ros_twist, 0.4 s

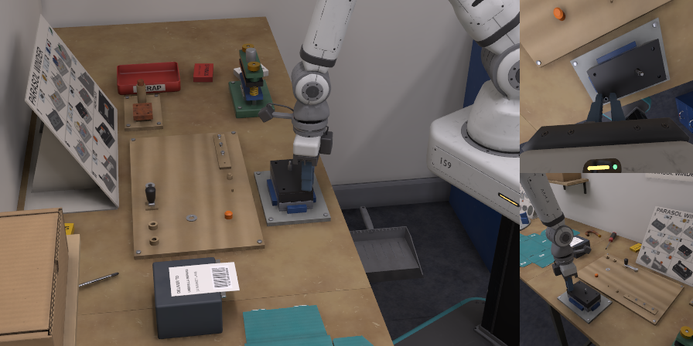R 372 -219 60, -1 0 -100, -73 -68 0, 13. Base. Camera 1316 889 1020, -50 -67 -54, -80 60 0

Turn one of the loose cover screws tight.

twist: {linear: {x: 0.001, y: 0.000, z: -0.001}, angular: {x: 0.00, y: 0.00, z: 0.02}}
gripper: {position: 0.006}
cmd_vel: {linear: {x: 0.000, y: 0.000}, angular: {z: 0.000}}
